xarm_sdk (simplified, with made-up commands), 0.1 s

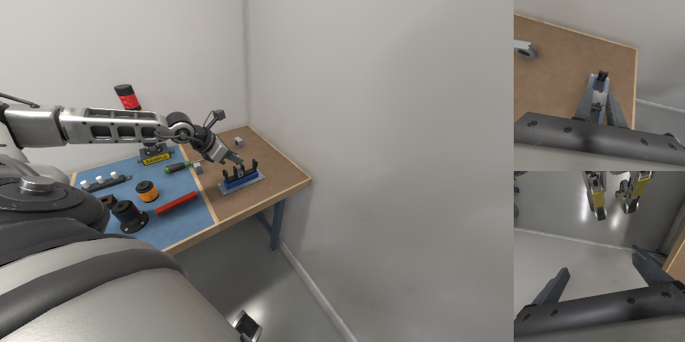R 236 -154 327, 0 0 -100, 0 100 0, 110. L 445 365 116, 63 -27 -73, -38 -92 1, 23. Base. Head 35 42. Camera 109 48 469, 61 43 -67, 57 -82 0
right.set_servo_cartesian([235.9, -154.5, 326.7, -180.0, 0.0, 179.9])
right.set_gripper_position(850)
left.set_servo_cartesian([445.2, 365.5, 116.0, 179.4, -43.3, -22.1])
left.set_gripper_position(178)
base.move(0.0, 0.0, 0.0)
head.move(35.0, 41.9)

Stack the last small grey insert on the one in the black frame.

right.set_servo_cartesian([235.8, -154.6, 326.7, -180.0, 0.0, 179.9])
left.set_servo_cartesian([445.6, 363.4, 110.1, 179.7, -43.1, -23.9])
left.set_gripper_position(133)
